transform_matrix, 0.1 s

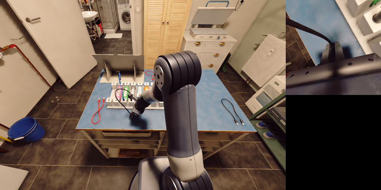R 437 241 37, 8 46 -88, 97 -25 -5, 12. Base. Camera 20 155 692, 68 1 -74, 2 -100 0
matrix: 0.240 0.968 0.076 0.437 0.852 -0.248 0.462 0.241 0.466 -0.046 -0.884 0.037; gripper: 0.012
base: 0.000 0.000 0.000

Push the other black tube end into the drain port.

matrix: 0.239 0.965 0.105 0.436 0.842 -0.260 0.472 0.242 0.483 -0.024 -0.875 0.050; gripper: 0.000
